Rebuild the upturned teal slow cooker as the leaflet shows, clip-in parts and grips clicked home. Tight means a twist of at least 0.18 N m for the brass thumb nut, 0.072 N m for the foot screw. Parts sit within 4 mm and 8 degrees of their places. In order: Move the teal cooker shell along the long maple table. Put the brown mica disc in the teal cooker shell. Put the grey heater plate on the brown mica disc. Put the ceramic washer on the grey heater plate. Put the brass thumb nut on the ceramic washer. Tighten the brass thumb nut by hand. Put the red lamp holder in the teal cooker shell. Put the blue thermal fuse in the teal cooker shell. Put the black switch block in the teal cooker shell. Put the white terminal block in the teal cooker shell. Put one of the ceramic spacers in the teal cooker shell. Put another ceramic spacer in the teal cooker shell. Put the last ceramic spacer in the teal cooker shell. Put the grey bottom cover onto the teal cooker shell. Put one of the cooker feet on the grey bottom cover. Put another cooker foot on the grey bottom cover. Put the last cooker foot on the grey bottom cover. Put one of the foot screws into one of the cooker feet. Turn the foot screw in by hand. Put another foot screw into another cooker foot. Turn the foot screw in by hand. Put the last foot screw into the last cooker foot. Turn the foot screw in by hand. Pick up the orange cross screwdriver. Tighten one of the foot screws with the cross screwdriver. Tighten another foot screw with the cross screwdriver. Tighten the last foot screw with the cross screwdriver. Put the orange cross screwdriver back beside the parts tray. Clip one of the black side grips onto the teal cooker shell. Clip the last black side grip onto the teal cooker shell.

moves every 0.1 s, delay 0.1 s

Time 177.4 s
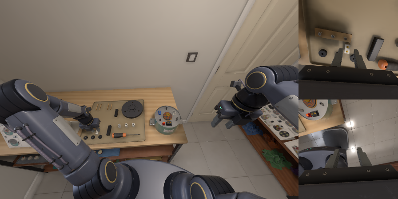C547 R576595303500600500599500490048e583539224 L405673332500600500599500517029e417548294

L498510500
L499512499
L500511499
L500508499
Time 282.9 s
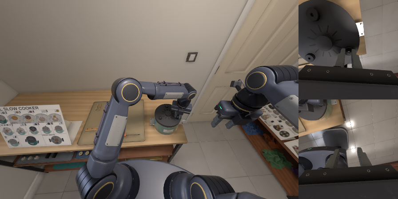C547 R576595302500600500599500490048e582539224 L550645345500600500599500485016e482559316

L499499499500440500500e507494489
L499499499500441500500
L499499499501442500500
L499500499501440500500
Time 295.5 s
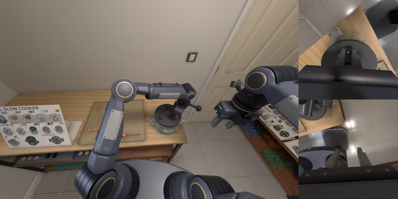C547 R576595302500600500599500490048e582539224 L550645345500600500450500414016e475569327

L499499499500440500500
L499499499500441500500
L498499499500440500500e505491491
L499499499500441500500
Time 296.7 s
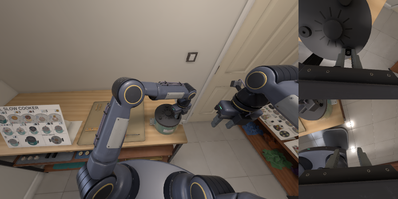C547 R576595302500600500599500490048e582539224 L550645345500600500587500549016e484557313

L499500499500440500500
L499500499500453500484
L499500499501477500500e503499497
hold
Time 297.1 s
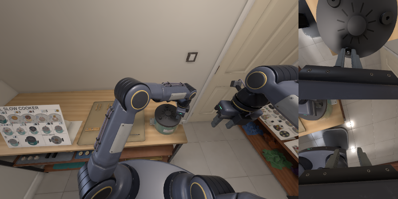C547 R576595302500600500599500490048e582539224 L550645345500600500525500597016e489555307

L498499500500500500500
hold
hold
L498499499500513500500
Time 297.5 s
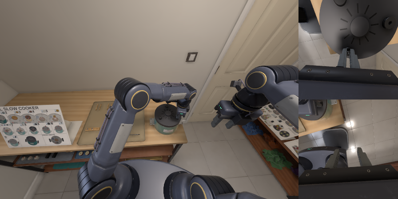C547 R576595302500600500599500490048e582539224 L550645345500600500520500598008e488555307

L498499499500536500500
L498500499500553500500
L498500499500558500500
L498500499500560500500
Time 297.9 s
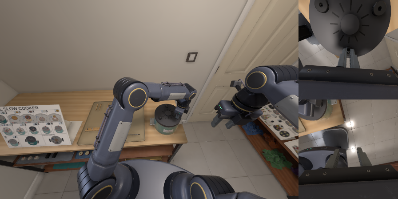C547 R576595302500600500599500490048e582539224 L550645345500600500560500580008e486556310

L498500499500559500500
L498500499500560500500e490510515
L499500499500559500500
L499500499500559500500
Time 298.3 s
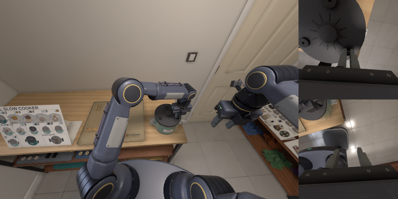C547 R576595302500600500599500490048e582539224 L550645345500600500600500504008e482559316

L499500499500560500500
L498500499500559500500
L498500499500559500500e492511514
L498500499500560500500
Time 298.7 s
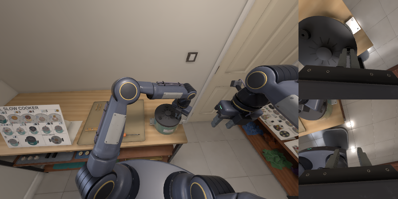C547 R576595302500600500599500490048e582539224 L550645345500600500568500427008e479562320

L498500499500560500500
L499500499500560500500
L499500499500560500500
L499500499500560500500e494514511
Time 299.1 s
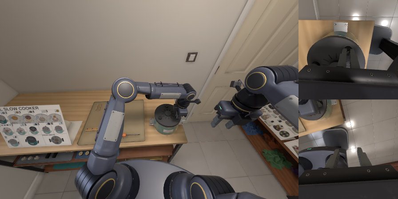C547 R576595302500600500599500490048e582539224 L550645345500600500488500401008e476567325

L498500499500559500500
L498500499500560500500
L498500499500559500500
L499500499500559500500e497513508
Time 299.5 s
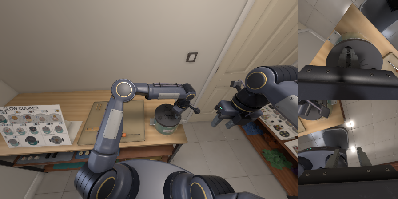C547 R576595302500600500599500490048e582539224 L550645345500600500416500446008e474572329

L499500499500560500500
L499500499500558500500
L498500499500558500500e497512507
L498500499500560500500
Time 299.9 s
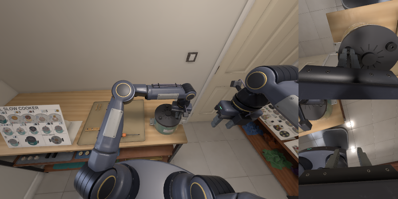C547 R576595302500600500599500490048e582539224 L550645345500600500404500528008e473577332

L498500499500561500500
L498500499500548500500
L498500499500523500500e499506503
L498500499500506500500
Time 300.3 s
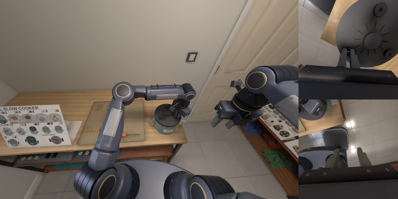C547 R576595302500600500599500490048e582539224 L550645345500600500458500591008e472581334

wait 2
L498500499500500500510
L498500499500500500506
L498500499500499500500
hold
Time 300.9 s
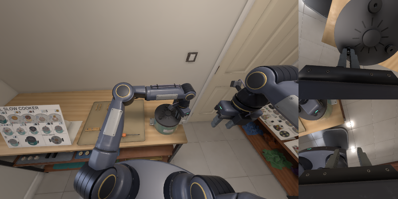C547 R576595302500600500599500490048e582539224 L550645345500600500460500592008e472582335

hold
L499500499
L499497499
L499491499500499500500
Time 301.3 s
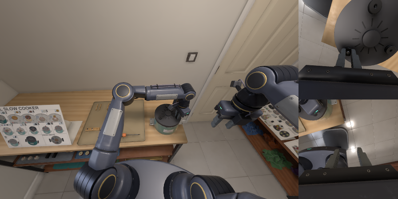C547 R576595302500600500599500490048e582539224 L550645345500600500460500591014e472582335

L494483499500493500508
L484478499500483500500
L475482498500473500500
L468491498500466500500e471485497
